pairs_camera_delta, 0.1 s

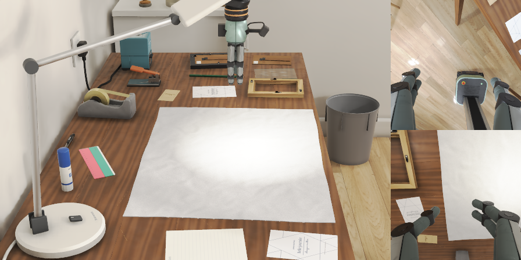R 106 -149 1706, 2 91 42, -9 42 -90, 60, tips 0 -39 146, 12 38 147, -12 38 147. L 482 84 1047, 3 91 42, -66 -30 69, 126, tips 0 75 145, 12 -74 147, -12 -74 147. Camera 1429, -2 -91 -42

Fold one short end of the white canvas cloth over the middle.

R: position x=+1 y=+2 z=+0 grip=+1 thumb thumb_x=+0 thumb_y=+0 thumb_z=+0 index index_x=+0 index_y=+0 index_z=+0 middle middle_x=+0 middle_y=+0 middle_z=+0 | L: position x=+0 y=+2 z=+2 rotation rx=+0.0 ry=+0.0 rz=+0.1
